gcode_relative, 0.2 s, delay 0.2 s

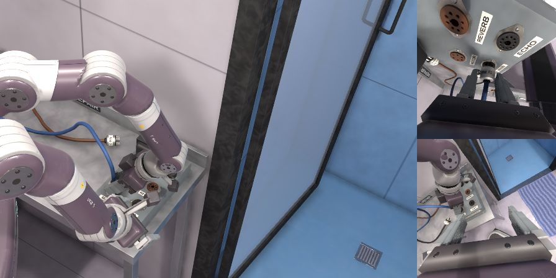R 400 28 203, 41 51 -76, 54 -81 -25, 94. L 368 235 86, -55 33 -77, -51 -86 -1, 40. Camera 294 -694 1227, 21 66 -72, 97 -19 11

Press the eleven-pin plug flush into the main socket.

T2 G91 G1 X-1.3 Y0.6 Z2.8
